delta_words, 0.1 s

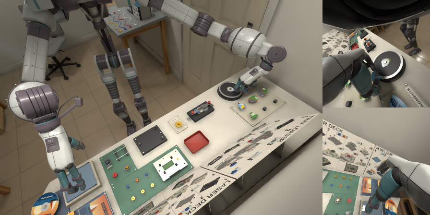R -339 557 198, 0 100 0, 22 0 -98, 119, tips 21 -14 152, 30 130 154, 6 130 155. L 409 808 707, -1 100 -1, 91 2 41, 16, tips 24 -32 133, 26 -82 135, 8 -55 84. Base. Camera 849, -8 79 60, 99 11 0

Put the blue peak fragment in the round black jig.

R right 0 tipaway 0 L left 20 down 5 away 27 tipaway 1 cw 12 tipleft 1 close 3t500499499i500504498m500501501 B500500500
